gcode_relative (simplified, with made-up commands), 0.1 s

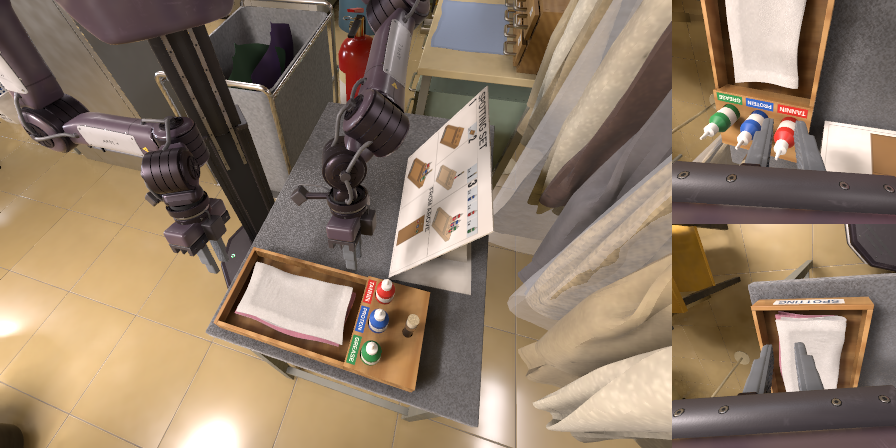R 403 -103 162, 29 -8 -95, -69 68 -26, 22. L 523 145 163, 29 -7 -95, -69 68 -26, 22. Base. Camera 776 17 701, -53 20 -83, 44 90 -6

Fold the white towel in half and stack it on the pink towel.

M2
